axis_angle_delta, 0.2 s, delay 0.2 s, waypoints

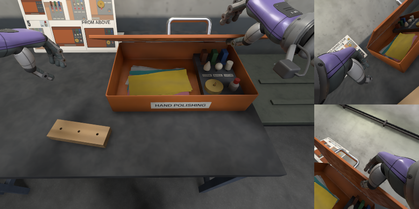R 535 -178 255, 64 27 -71, 66 28 70, 34, tips 15 22 124, 21 70 126, 4 71 126, -12 71 122. L 475 271 182, 16 -6 -99, -93 33 -17, 29, tips 15 -25 124, 21 -68 125, 4 -69 125, -12 -69 121. Base. Head 0 54. Camera 172 0 439, 59 0 -81, 0 -100 0

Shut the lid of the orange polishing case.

right position: -1.2 -0.1 -1.9; rotation: 0.09 0.00 1.00 3.1; gripper: 3.0; thumb: -0.1 0.4 0.0; index: 0.0 0.0 0.0; middle: 0.0 0.0 0.0; ring: 0.0 0.1 -0.1
left position: 0.0 0.0 0.0; rotation: 0.89 0.42 0.18 0.3; gripper: 3.0; thumb: 0.0 0.0 0.1; index: 0.0 0.0 0.0; middle: 0.0 0.0 0.0
base: 0.0 0.0 0.0
head: -0.1 -0.1
